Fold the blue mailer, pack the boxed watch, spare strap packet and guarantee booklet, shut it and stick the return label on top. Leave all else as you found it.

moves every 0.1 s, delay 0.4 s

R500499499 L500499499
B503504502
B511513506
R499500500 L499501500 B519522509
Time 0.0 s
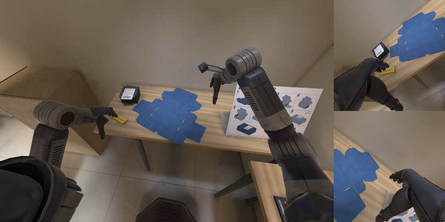C549 R554598360500600500517500599096t515488623i521606624m504606625r487607622l472604602e593592286 L435618328500600500483500401096t515512623i521394624m504394625r487393622l472396602e402619253

B520523510
B514515507
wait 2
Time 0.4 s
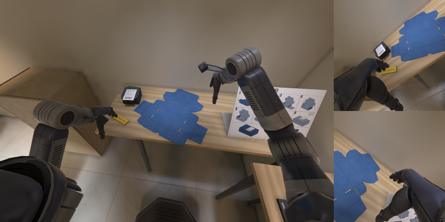C549 R553598360499600500517500599096t515488623i521606624m504606625r487607622l472604602e592592287 L434617328499600500483500401096t515512623i521394624m504394625r487393622l472396602e401619254

hold
hold
hold
hold
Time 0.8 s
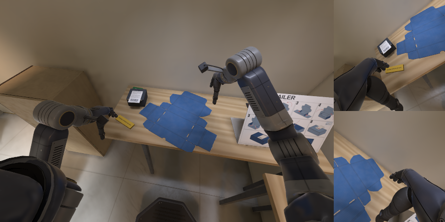C550 R554598358501600499517501599096t515488623i521606624m504606625r487607622l472604602e595592284 L436618326501600499483499401096t515512623i521394624m504394625r487393622l472396602e404619251

hold
R501499497
hold
hold
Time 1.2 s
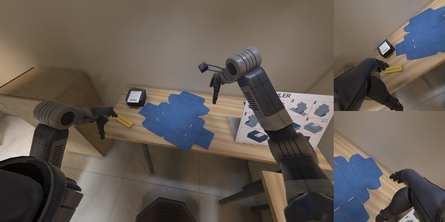C549 R554598360500600500517500599096t515488623i521606624m504606625r487607622l472604602e593592286 L435618328500600500483500401096t515512623i521394624m504394625r487393622l472396602e402619253

hold
Li501500500r500508501l500501501
Li502500500m501500500r500538496l502520507
Lm502500500r502563471l505552499
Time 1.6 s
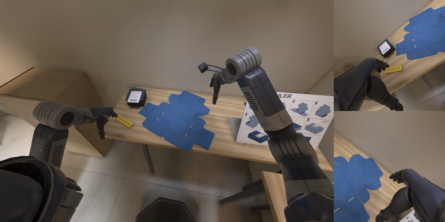C549 R554598360500600500517500599096t515488623i521606624m504606625r487607622l472604602e592592287 L435617328500600500483500401096t515512623i521394624m504394625r487393622l472396602e402619253

Li502500500r502555450l507563471
Lr502528451l505543452
Lr501505472l502514460
Ll501500484
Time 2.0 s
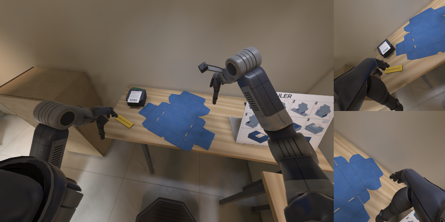C549 R554598360500600500517500599096t515488623i521606624m504606625r487607622l472604602e593592286 L435618328500600500483500401096t515512623i523395624m505394625r487432616l474418609e402619253

Lr500499497l501500498
R500499499 Lr500500498l501500498
Ri501500500r500492501l500499501 Ll500499497
Ri502500500m501500500r500462496l502480507
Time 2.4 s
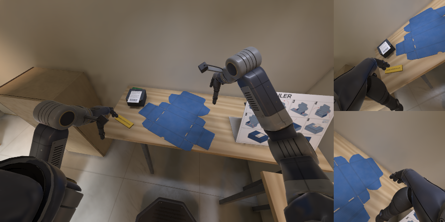C549 R554598360500600500517500599096t515488623i521606624m504606625r487607622l472604602e592592286 L435618328500600500483500401096t515512623i524395624m506394625r490460568l478461562e402619253

Rm502500500r502437471l505448498
Ri502500500m502500500r502446450l507437471
Rr502472451l505457452
Rr501495472l502486460
Rl500500482
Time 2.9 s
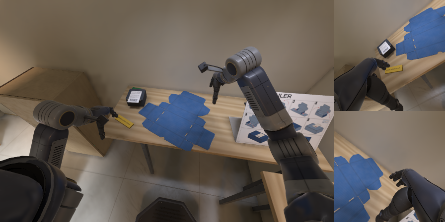C549 R554598360500600500517500599096t515488623i523605624m505606625r487568617l474581609e592592287 L435618328500600500483500401096t515512623i524395624m506394625r490460566l479461560e402619253

Rr500501497l500501496
R501502498r500500498l501500498 L501500501
R502506496499500499500 L503502506500501501500
R505515494498499498500 L507505514499503502500
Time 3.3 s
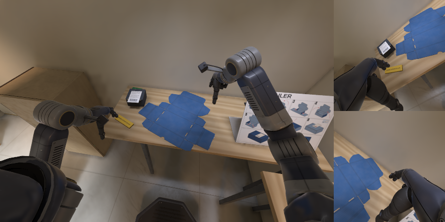C549 R554598360500600500517500599096t515488623i524605624m506606625r490540568l478539562e592592287 L435618328500600500483500401096t515512623i524395624m506394625r490460566l479461560e402619253

R508524491497499498500 L511509522499504502500
R510533488496499497500 L515512531499505503500
R512540486495499496500 L518515538499507504500
R513544485495499496500e506521478 L520516541499507504500e499487536
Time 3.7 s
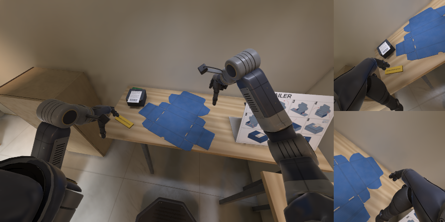C549 R555601359501600498516502599096t515488623i524605624m506606625r490540566l479539560e593594285 L436619331499600499481499402096t515512623i524395624m506394625r490460566l479461560e401618256

R513546484495499496500e505520477 L520516542499507504500e502486537
R513545484494498496500e502519478 L520516543499508504500e506486537
R513545484494498496500e501518478 L520516543500508504500e510486537
R513542485495499496500 L519516542500507504500e513486536
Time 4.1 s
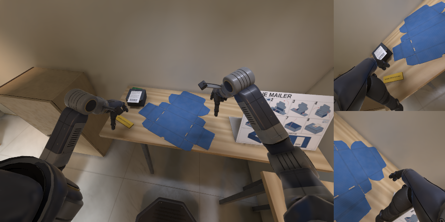C549 R560619353507599491515508599096t515488623i524605624m506606625r490540566l479539560e595603277 L443625347493600497472495404096t515512623i524395624m506394625r490460566l479461560e401614270

R511536487496499496500 L519516542499507504500e516485536
R508527490497499497500 L520516543499507503500e520484535
R505518493498500499500 L520516543500507503500
R503509496499500499500 L519516542500508504500
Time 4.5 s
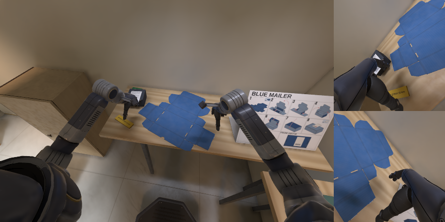C549 R566639346513598483513516598096t515488623i524605624m506606625r490540566l479539560e596612267 L452633367486599495462490408096t515512623i524395624m506394625r490460566l479461560e405607287

L519516542500508504500
L518514540500507503500
L515512534500506503500
L511509526500505503500
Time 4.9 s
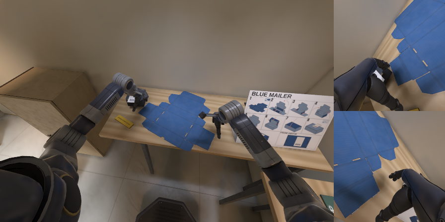C549 R568648343516596479513519597096t515488623i524605624m506606625r490540566l479539560e595615262 L460641386479598494452485413096t515512623i524395624m506394625r490460566l479461560e415600303

L508506516
L504503508501501500500
L500500502501501500500
L499499499
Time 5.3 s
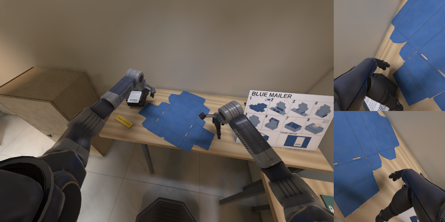C549 R568648342517596479513519597096t515488623i524605624m506606625r490540566l479539560e595615262 L467647401474596495445481419096t515512623i524395624m506394625r490460566l479461560e431592314

hold
R500500499
hold
hold
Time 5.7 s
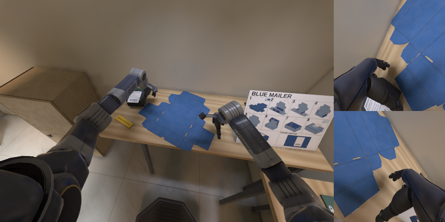C549 R568648342517596479513519597096t515488623i524605624m506606625r490540566l479539560e595615262 L468648404474596495444481419096t515512623i524395624m506394625r490460566l479461560e434591315

L499499497
hold
hold
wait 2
L500498499
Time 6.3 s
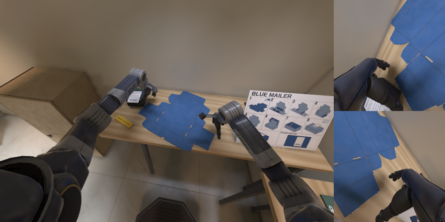C549 R568648342517596479513519597096t515488623i524605624m506606625r490540566l479539560e595615262 L468648404474596496444481419096t515512623i524395624m506394625r490460566l479461560e434591315

Le509506499
Le513512497
Le513511498
Le512508498
Le513507498
Le513507498
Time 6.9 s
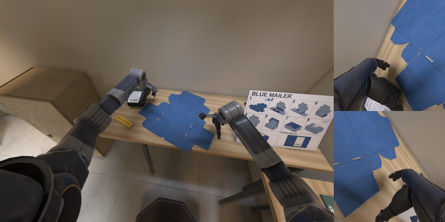C549 R568648342517596479513519597096t515488623i524605624m506606625r490540566l479539560e595615262 L468647404474596496444481419096t515512623i524395624m506394625r490460566l479461560e436594314

L500500498
hold
hold
R499504498 L502503496
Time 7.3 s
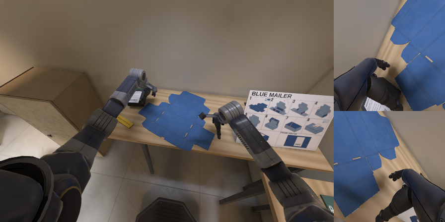C549 R568648342517596479513519597096t515488623i524605624m506606625r490540566l479539560e595615262 L468647404474596496444481419096t515512623i524395624m506394625r490460566l479461560e440597313

R499510497 L505509494
R500517496 L508516491
R500522496 L510521488
R499523496 L509522489
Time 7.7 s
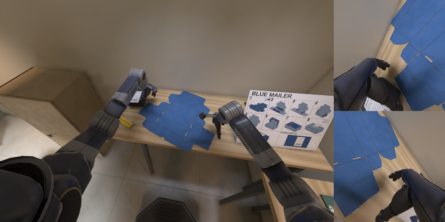C549 R568648342517596479513519597096t515488623i524605624m506606625r490540566l479539560e595615262 L468647403474596496444481419096t515512623i524395624m506394625r490460566l479461560e441599312

R498520496 L505520492
R497515495 L502515492
R497510494 L501511490
R499504493500498500500 L501505485
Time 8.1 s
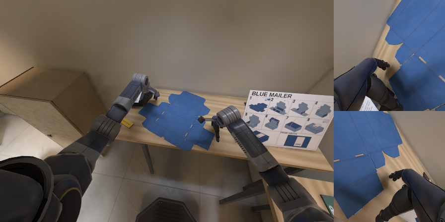C549 R568656341516596479513519597096t515488623i524605624m506606625r490540566l479539560e592619258 L472655400473596496444481419096t515512623i524395624m506394625r490460566l479461560e442604309

R501502492499497500500 L500501480
R505502492499496500500e505499493 L498501475
R508501492499494500500 L497501473
R511501492499494500500m501497501 L497500473m501500500
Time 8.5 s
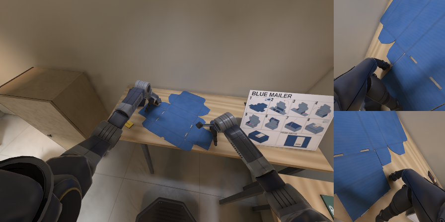C549 R567662340517597480513518598096t515488623i524606624m506607625r490540566l479539560e591621255 L473662396474596496444481419096t515512623i524394624m506394625r490460566l479461560e441609305

R511502493499494501500 L498500473
R510501493499493501500m500497501 L497500473
R511501493498494500500 L497501473
R511502493499494500500 L497501473
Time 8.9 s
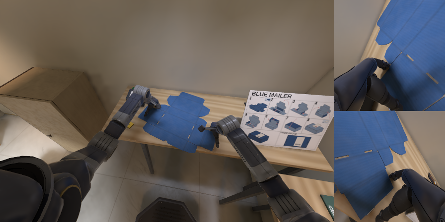C549 R570662337518597482505518598096t515488623i524607624m506608625r490540566l479539560e593621250 L473662386474597497444482419096t515512623i524394624m506393625r490460566l479461560e437617297

R509502493499494500500m499497501 L496500473
R506502494498494500500 L495500473499499501500m500501500
R504502495498494499500 L494501474
R503502495498494499500m499496501 L493501474499499500500i500502500
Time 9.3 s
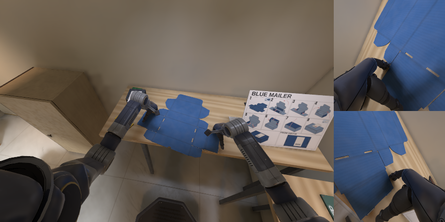C549 R573662335519597483497518598096t515488623i524606624m507607625r490540566l479539560e595622247 L471662376474597497444482419096t515512623i524394624m507393625r490460566l479461560e435622290

R502502494498494500500i499499500 L493500474499499500500
R501502494499494500500 L493500474499499501500
R500502495499494500500m501496501 L493501474499499501500
R500501495498494500500 L493501475499498500500i501503501
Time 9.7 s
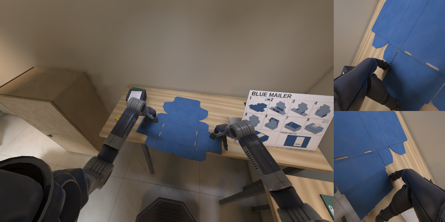C549 R576662334522597486486517597096t515488623i524606624m506608625r490540566l479539560e596621244 L469662363474596496445482418096t515512623i524393624m507393625r490460566l479461560e435629277

R500501495498494500500i501499500 L493500475i501505502
R500502495498494500500i501498500m502497500 L494500480i500507502
R499502495498495500500i501497501 L495501486i500508502
Ri501494502m502498500e505496501 L497501492499499501500i500508502
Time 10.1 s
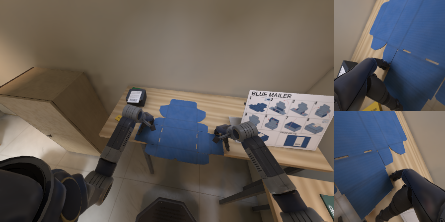C549 R577662333523597488477517596096t515488623i523606624m505606626r490540566l479539560e597621242 L466662352474596496447482417096t515512623i523394623m507394625r490460566l479461560e437633265

Ri501491503 Li500508502
Rm501500500 Li500508502
R500502498i501491503m501501500 Li500508502
Ri501490503m500502500 Li500508502
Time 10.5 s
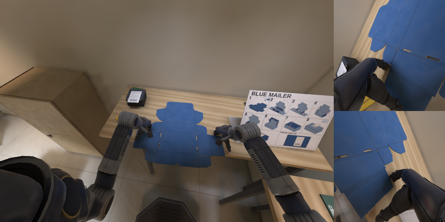C549 R577662332524597489470518594096t515488623i523606624m506604625r490540566l479539560e598620241 L464662345474597495448482417096t515512623i523398625m507394625r490460566l479461560e440635259

R500502497m499503500
R500502494i501490502
R499502492
Ri502493501
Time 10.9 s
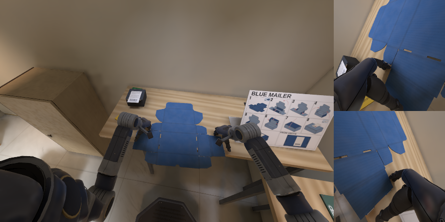C549 R577662332523597490470517594096t515488623i523603625m507604625r490540566l479539560e598620241 L464662345474597495448482416096t515512623i523402626m507394625r490460566l479461560e440635259

R500501496 L499500500i500504501
R500492499i502494501 L498493501
R500483502i501494502 L497484503i500502500
R500481503i500505500 L498481503i501492498
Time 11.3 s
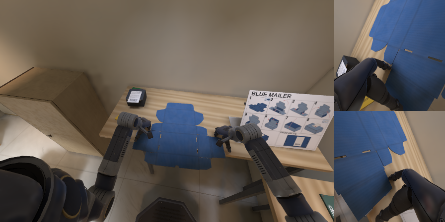C549 R577662330523597490470517594096t515488623i523599626m506606626r490540566l479539560e598621239 L464662345474597495448482416096t515512623i523404627m507394625r490460566l479461560e439635259

R500486502i499511498 L499485502i501488497
R500492501i499511497 L499491501i501489497
Ri499507498 Li500494498
hold
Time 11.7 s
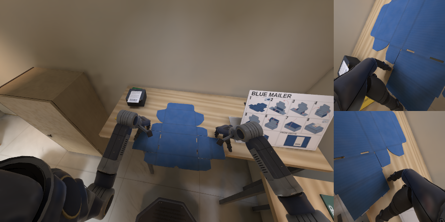C549 R577657331524596488470519594096t515488623i525593628m506606625r490540566l479539560e600619242 L463657345474596494448481416096t515512623i523407627m507394625r490460566l479461560e438634262

L500500499
hold
hold
hold
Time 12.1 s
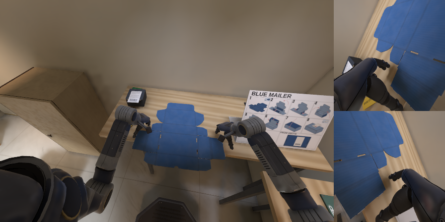C549 R577655331524596488470519593096t515488623i524605625m506606625r490540566l479539560e601618243 L463654346474596494448481417096t515512623i524395624m507394625r490460566l479461560e437634264

L499500500
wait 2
L500500499
hold
B496500500
B483501500
B468502500
B458502500
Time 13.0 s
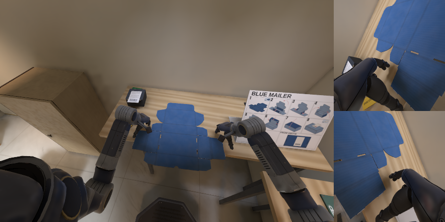C549 R577655331524596488470519593096t515488623i523606624m506606625r490540566l479539560e601618243 L463654346474596494448481417096t515512623i524394624m507394625r490460566l479461560e437634264

B457502501
B464502501
B479501500
hold
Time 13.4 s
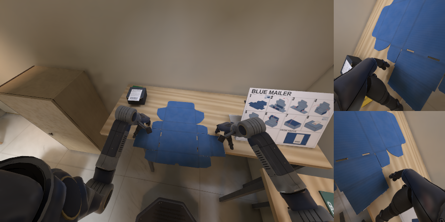C550 R576655329524596487470520593096t515488623i523606624m506606625r490540566l479539560e600618240 L463655344473596493448480417096t515512623i524394624m507394625r490460566l479461560e436634261

hold
hold
hold
hold
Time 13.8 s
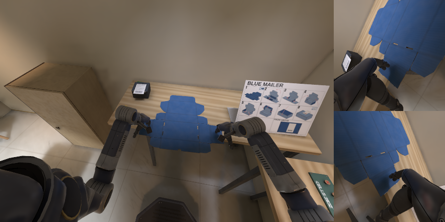C549 R577654333524596489470518594096t515488623i523606624m506606625r490540566l479539560e601618246 L463654348474596495448482416096t515512623i524394624m507394625r490460566l479461560e438634268

hold
hold
hold
hold
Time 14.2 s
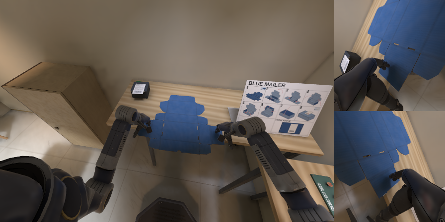C549 R577655331524596488470519593096t515488623i523606624m506606625r490540566l479539560e600618242 L463655346474596494448481417096t515512623i524394624m507394625r490460566l479461560e437634263

hold
R495499499501501501500 L500498501499498498500
R489500500 L501498505497495496500
R479502503502502503500 L502497511494491493500
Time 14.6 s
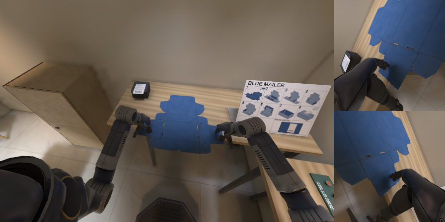C549 R577655331524596488470519593096t515488623i523606624m506606625r490540566l479539560e601618243 L463655346474596494448481417096t515512623i524394624m507394625r490460566l479461560e437634264

R469503505503504505500 L502496515492488491500
R461503506504505506500 L502495517492487490500
R455503506504505506500 L503495516492487490500
R453503506505506507500e483508510 L503495515492488490500
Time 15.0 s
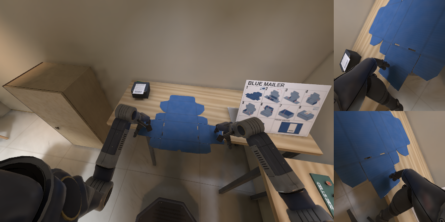C549 R573655332522597489471518594096t515488623i523606624m506606625r490540566l479539560e598619244 L464654348478597490452480415096t515512623i524394624m507394625r490460566l479461560e436632270

R454504506505506507500e483508510 L503496516492487490500
R456505506505506507500e482508509 L503496516492487490500
R459506506504505507500 L503496515492487489500
R470509504503503505500 L503496515492487489500
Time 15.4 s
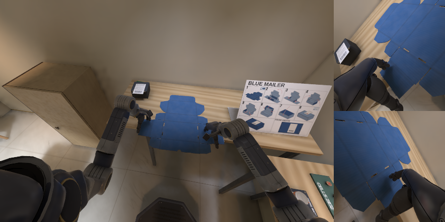C549 R555657335512599493477510597096t515488623i523606624m506606625r490540566l479539560e591624248 L466652355496597474466474409096t515512623i524394624m507394625r490460566l479461560e434628280

R482512502502502503500 L503496515492487490500
R491513500502501501500 L503496515492487491500
R498513499504501500500 L503496515492487490500
R501511497508500499500 L503496515492487490500
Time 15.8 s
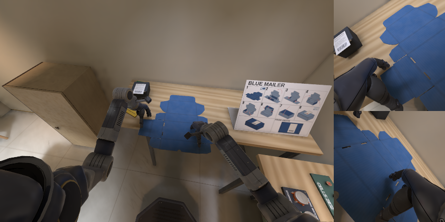C549 R536660338502600498484502599096t515488623i523606624m506606625r490540566l479539560e584627251 L468650362518591463480467408096t515512623i524394624m507394625r490460566l479461560e435623288

R502510496511500498500 L503497514492487490500
R501510496514500497500e482512465 L504497515492487490500
R502511496515500497500e478510462 L504497516491487490500
R502510498515500497500e486505469 L504497515491487490500
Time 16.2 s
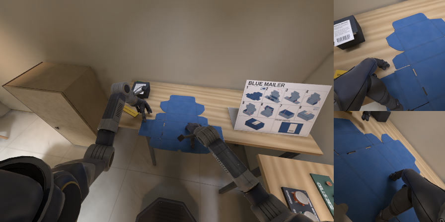C549 R533664339500600503486497599096t515488623i523606624m506606625r490540566l479539560e581629248 L470649368537583458491458410096t515512623i524394624m507394625r490460566l479461560e436620293

R501509498514501497500e502500480 L503498514492487490500
R502509498511500497500e508498489 L503498515492487490500
R502508498506500498500t500502501 L504497515492487490500
R502507499502500499500m500502501 L505497514492487491500
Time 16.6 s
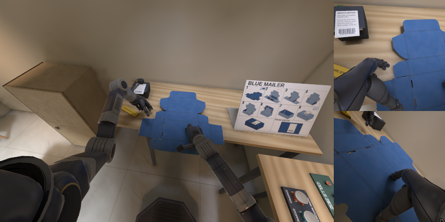C549 R533666339504596528486473595096t515487623i523606624m507606625r490540566l479539560e572634231 L473647376560567457502445417096t515512623i524394624m507394625r490460566l479461560e438614301

L504497514492487491500
Rt501503501 L504498514492487490500
Rm500502500 L504498514491487490500
L504498514491487490500
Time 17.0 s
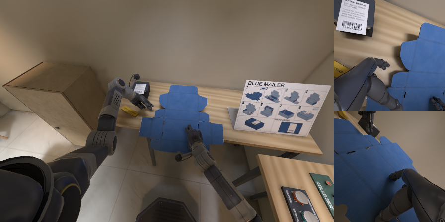C549 R532667339507590542485459590096t514487623i523606624m506606625r490540566l479539560e575633227 L475645383578551463508434426096t515512623i524394624m507394625r490460566l479461560e439610305

Rm501503500 L504497513492488491500
Rt502503501 L504498510494490493500
L503499506496493495500
L505499502
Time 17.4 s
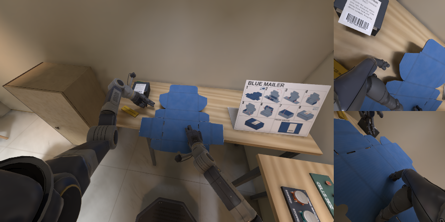C549 R532667339507590543485459590096t514487623i523606624m506606625r490540566l479539560e575633227 L477644390591534474511423437096t515512623i524394624m507394625r490460566l479461560e440606308

L509498500
L517498497
L524498495
Rm501502500 L528497495
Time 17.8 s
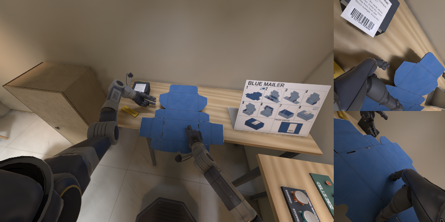C549 R532667339507590543485459590096t515488623i523606624m506606625r490540566l479539560e575633227 L479642394596522484510417446096t515512623i524394624m507394625r490460566l479461560e441605309

L529496495
L528497495
Rt501503500 L526497495
Rt500502500 L520498496i500501501
